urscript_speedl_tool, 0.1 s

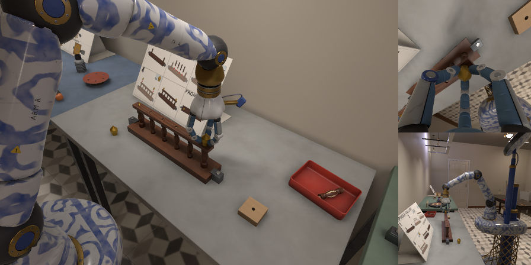R 35 474 548, 0 100 0, -35 0 -94, 21, tips 0 -18 147, 17 8 146, -15 9 146. Base. Camera 616, 2 64 77, 100 -3 0

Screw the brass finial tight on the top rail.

speedl(in_tool([0.007, -0.004, 0.000, -0.03, 0.00, 1.13]), a=5)
rq_move(245)
set_thumb([0.000, 0.000, 0.000])
set_index([0.000, 0.000, 0.000])
set_middle([0.000, 0.000, 0.000])
set_base([0.000, 0.000, 0.00])
